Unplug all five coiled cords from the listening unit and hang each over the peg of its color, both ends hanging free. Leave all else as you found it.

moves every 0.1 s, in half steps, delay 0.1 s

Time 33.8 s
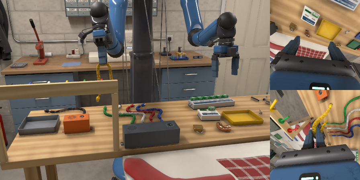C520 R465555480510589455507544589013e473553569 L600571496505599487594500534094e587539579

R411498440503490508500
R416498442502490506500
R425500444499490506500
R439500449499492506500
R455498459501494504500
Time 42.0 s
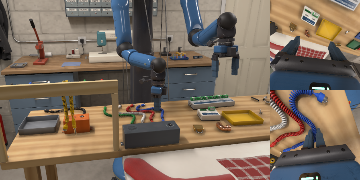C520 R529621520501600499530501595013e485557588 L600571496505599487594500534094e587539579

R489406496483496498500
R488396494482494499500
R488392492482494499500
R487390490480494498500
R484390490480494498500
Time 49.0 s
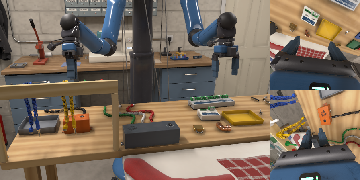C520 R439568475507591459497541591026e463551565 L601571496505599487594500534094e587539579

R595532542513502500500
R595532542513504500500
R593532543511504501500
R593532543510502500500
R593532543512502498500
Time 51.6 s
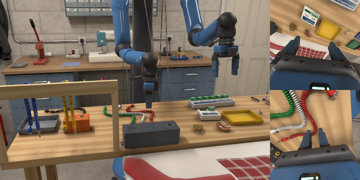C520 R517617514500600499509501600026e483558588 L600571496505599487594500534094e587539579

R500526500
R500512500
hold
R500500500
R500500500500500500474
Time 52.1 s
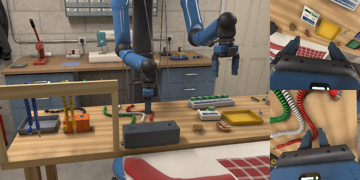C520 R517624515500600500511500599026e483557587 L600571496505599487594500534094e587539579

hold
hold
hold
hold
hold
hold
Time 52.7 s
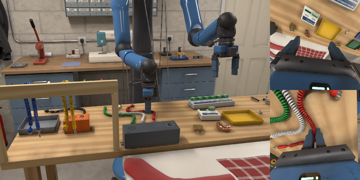C520 R517624515500600500511500599013e483557587 L600571496505599487594500534094e587539579

hold
R499472498492500499500
R498444497483498498500
R498424497479496496500
R496408495476496496500
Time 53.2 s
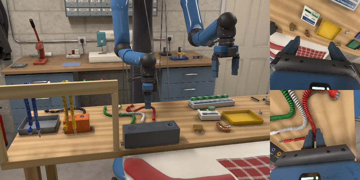C520 R516616514502600492510508599013e482558590 L600571496505599487594500534094e587539579

R495398497472496497500
R495394494472496497500
R494392492472496497500
R493390491471496495500
R488390484469496496500
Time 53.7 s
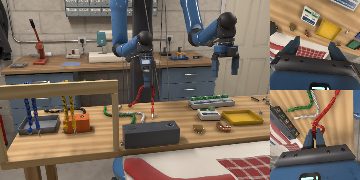C520 R515587512506594466507533594013e478558599 L600571496505599487594500534094e587539579

R479394476472496497500
R465404466480496498500
R454416455490496500500
R443434441500496503500
R436452433504494505500
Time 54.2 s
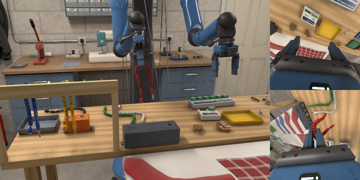C520 R506561504510586451504549587013e479558595 L600571497505599487594500534094e587539579

R430468428504494505500
R424482427504496505500
R423492426504496505500
R424496427502496503500
R427498425502496503500
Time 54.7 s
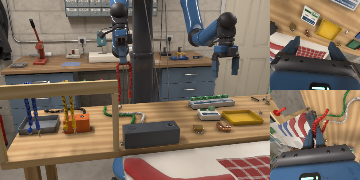C520 R486555483509589455497545589013e479555573 L600571496505599487594500534094e587539579

R432500424504496505500
R441500429502496503500
R454498439502498503500
R469498451501498504500
R479498463
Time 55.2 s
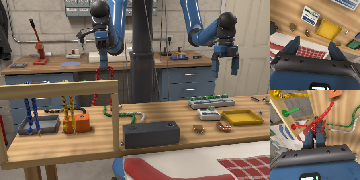C520 R470555464508591459493542590013e473547555 L600571496505599487594500534094e587539579

R488500482
R498498497500500500500
R501498502
hold
hold
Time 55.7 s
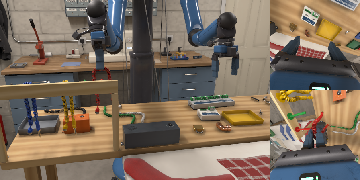C520 R468555460508591459492542590013e472545551 L600571496505599487594500534094e587539579

hold
R505502481503500500500
R510504458506500501500
R512502444508500501500
R511504443508500501500
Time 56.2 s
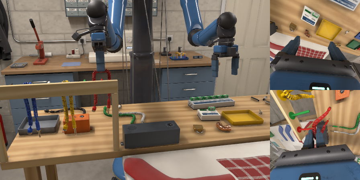C520 R469556455508592462492539592013e472542547 L600571497505599487594500534094e587539579

R512506447507500502500
R511508456507500502500
R506510469
R503514482503500500510
R501510494500500500509
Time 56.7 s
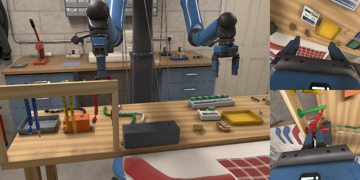C520 R472559442506595468491532594013e473532535 L600571496505599487594500534094e587539579

hold
hold
R501500502
hold
hold
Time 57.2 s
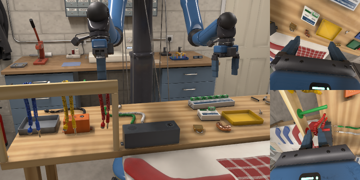C520 R472559442506594468491533594022e473533535 L600571496505599487594500534094e587539579

R500500500
hold
hold
R500496503500500500504
R496480521
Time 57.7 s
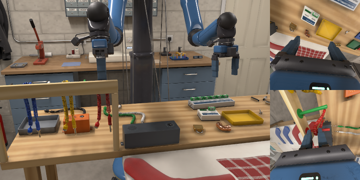C520 R472559442506594468491533594022e473533535 L600571496505599487594500534094e587539579

R492468542497502500500
R486480570490502497500
R485500591485504494500
R492518599485504494500
R503526597486504496500
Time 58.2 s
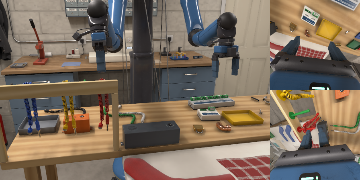C520 R469556458508591460494541591026e472542547 L600571496505599487594500534094e587539579

R519538592496504498500
R537550585507504499500
R551558574516506500500
R561562564518506501500
R564564559520504502500
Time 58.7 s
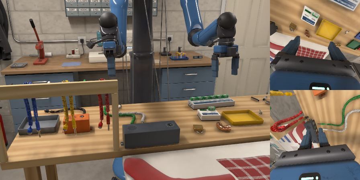C520 R478568482507592462499538592026e476554571 L600571497505599487594500534094e587539579

R564564559520504502500
R566562560518506501500
R564562559518506501500
R562566555517504502500
R558572551517504502500
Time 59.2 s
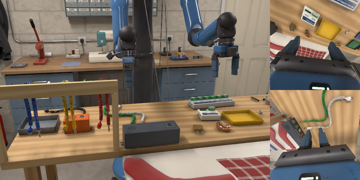C520 R496586497503598478503522598026e480557583 L600571497505599487594500534094e587539579

R548582544518504501500
R537584534518504501500
R527576524516504500500
R517560515510504500500
R506532508
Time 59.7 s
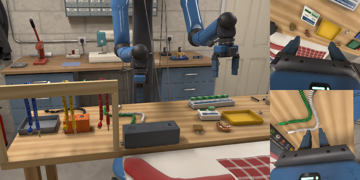C520 R507607507501600494507506600026e482557587 L600571496505599487594500534094e587539579

hold
R501498502500500500500
hold
R498504501
R490524503504508499500
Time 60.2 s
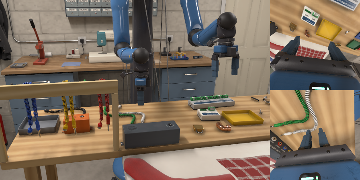C520 R507610508501600495507505600026e482557587 L600571497505599487594500534094e587539579

R484544505508516501500
R487548506507516502500
R492544503506514501500
R497536502503508500500
R500524500
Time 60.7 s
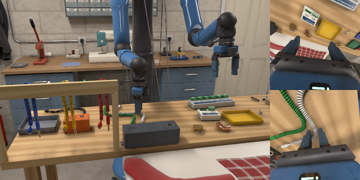C520 R505621509500600500519500598026e482557585 L600571496505599487594500534094e587539579

R501512502
hold
hold
R500498500500500500474
hold
hold
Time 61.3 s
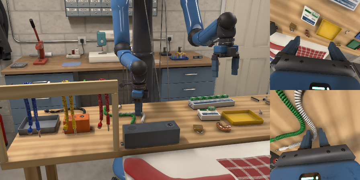C520 R505624509500600500520500598026e482557585 L600571496505599487594500534094e587539579

hold
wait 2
R498500501
hold
hold
R499474498494500499500
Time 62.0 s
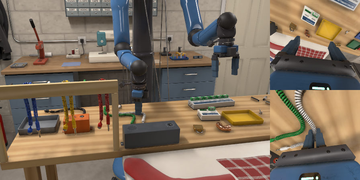C520 R505624509500600500520500598013e482557585 L600571496505599487594500534094e587539579

R496444495488498497500
R493420495482496497500
R492408496479496499500
R493398495478496497500
R492392493478494497500
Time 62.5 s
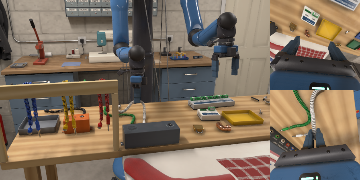C520 R503605508502599485517514597013e480558592 L600571496505599487594500534094e587539579

R491390492476494499500
R490390490475494497500
R483392488475494497500
R472396481475496497500
R456406471475496497500
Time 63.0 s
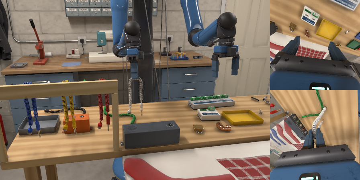C520 R499575505506592462513537592013e479558595 L601571496505599487594500534094e587539579

R442416462478494497500
R427434453486494498500
R418452448494494502500
R412470444501494504500
R411484443504496505500
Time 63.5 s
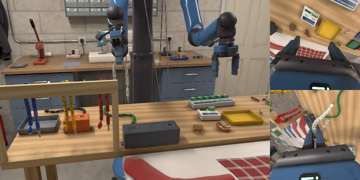C520 R481556493510586451508549587013e478557585 L600571497505599487594500534094e587539579

R408494443504496505500
R408498445501494504500
R408498445501494504500
R407498444504496505500
R408500443504496505500
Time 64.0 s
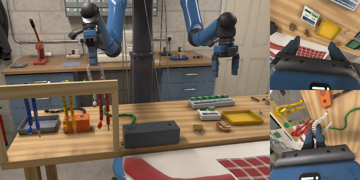C520 R456555477510588454501546589013e469552567 L600571496505599487594500534094e587539579

R410500441502494506500
R413500439502494506500
R417500438501494504500
R429500439501496504500
R442498446501498504500
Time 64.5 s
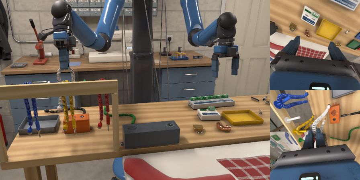C520 R431555460509590457494543590013e457542551 L600571496505599487594500534094e587539579

R458498457502498503500
R471500467501498502500
R488500482
hold
R501498502
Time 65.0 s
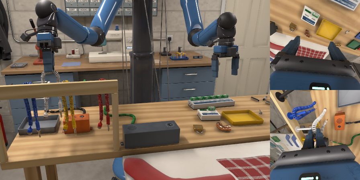C520 R423555451508591459492542591013e450533542 L600571496505599487594500534094e587539579

hold
hold
hold
hold
hold
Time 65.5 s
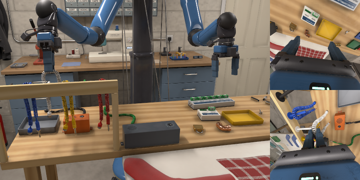C520 R423555451508591459492542590013e450533542 L600571496505599487594500534094e587539579

R505502481503500500500
R508502458507500502500
R510502446507500502500
R511504443507500502500
R512506447507500502500
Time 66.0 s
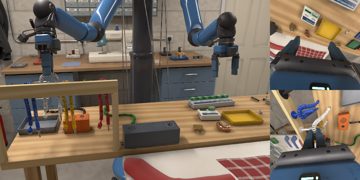C520 R424556442507593463492537592013e450527535 L600571496505599487594500534094e587539579

R509508457507500502500
R506512469506500501500
R503512482503500500510
R501508494501500502509
R500502500
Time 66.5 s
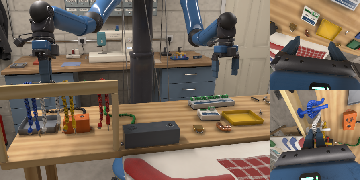C520 R426559433506595468491532594013e450515526 L600571496505599487594500534094e587539579

hold
hold
hold
hold
hold
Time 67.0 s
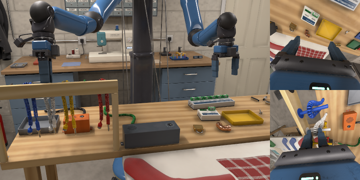C520 R426559433506595468491532594022e451515526 L600571496505599487594500534094e587539579

R499496506500500500504
R496480521499500498500
R491466543497500500500
R486480570493502498500
R487502592489504496500
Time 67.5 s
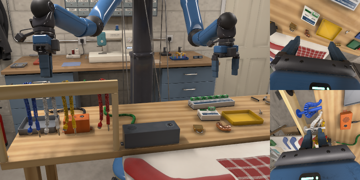C520 R425555439506594466491534594024e450520529 L600571496505599487594500534094e587539579

R497516602488504494500
R512524598488504494500
R534532588489504496500
R555540576495504497500
R573544562503504498500
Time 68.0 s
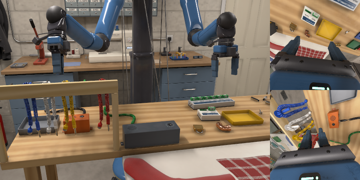C520 R428561465508589456497544590026e455542552 L600571497505599487594500534094e587539579

R582546552510504500500
R586546547514504502500
R586546547516504500500
R586546547516504500500
R584544548516504500500
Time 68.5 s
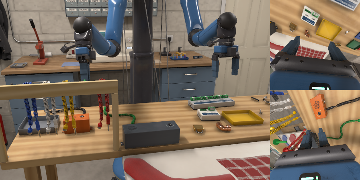C520 R451573479506593465501535594026e468552567 L601571496505599487594500534094e587539579

R585544550516504500500
R586544547516504500500
R586544547516504500500
R583546546516504500500
R582552545514504502500
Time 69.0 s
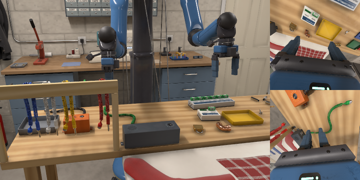C520 R475585492503598479504521598026e476556578 L600571496505599487594500534094e587539579

R576560541514506502500
R565570537516506500500
R553578532514504499500
R539572523512502498500
R527556514508502501500
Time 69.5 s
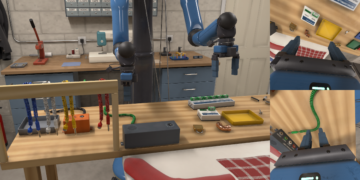C520 R493604502501600492509508599026e480557585 L600571497505599487594500534094e587539579

R513530507
hold
hold
hold
R500500500
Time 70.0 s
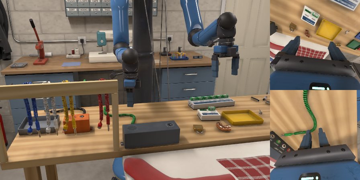C520 R495610504501600495509505599026e480557585 L600571496505599487594500534094e587539579

hold
R496512501503506500500
R488534502507514499500
R487548500507518499500
R490548500506516501500
R496540501503512500500
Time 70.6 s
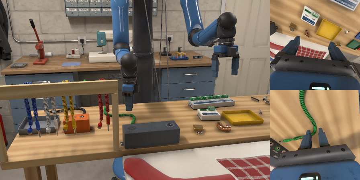C520 R493617504500600499518501598026e480557583 L600571496505599487594500534094e587539579

R498530501
R501518502
R500508500500500500500
R500500500
hold
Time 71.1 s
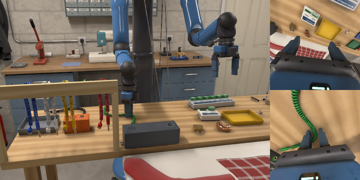C520 R493624504500600500523500597026e480557582 L600571496505599487594500534094e587539579

R500500500500500500474
hold
hold
hold
hold
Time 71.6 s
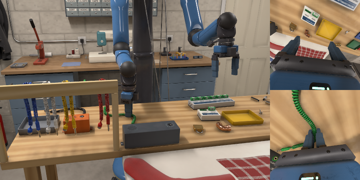C520 R493624504500600500523500597013e480557582 L600571496505599487594500534094e587539579

hold
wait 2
R500472500492498499500
R499442498483496498500
R496420498478494497500
R496408495473494498500
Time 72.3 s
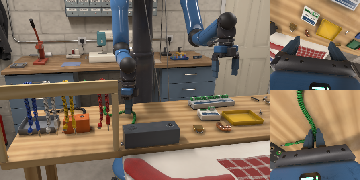C520 R493618503501600494522506597013e480557586 L600571496505599487594500534094e587539579

R496398495469494496500
R496392495468492495500
R495388494468492495500
R493388491468492498500
R486390483470492498500
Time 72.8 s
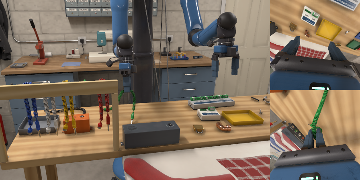C520 R491590502506594466516533593013e478558598 L600571496505599487594500534094e587539579

R479394476476492499500
R467402465487492500500
R455416454498492504500
R443436441505492506500
R434454433505492506500
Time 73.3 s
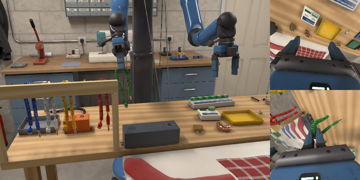C520 R484562494510587451509548587013e478558588 L601571497505599487594500534094e587539579

R427472428505492506500
R426486426504492505500
R427494425502492506500
R431498427502492506500
R442498431502492506500
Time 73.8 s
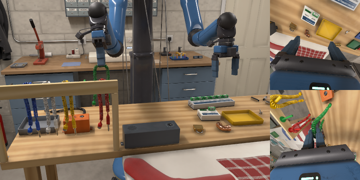C520 R465555474509589456499544590013e471551563 L600571496505599487594500534094e587539579

R455500434502494506500
R469500445501496504500
R482500461500496503500
R492500481
R498498494500500500500
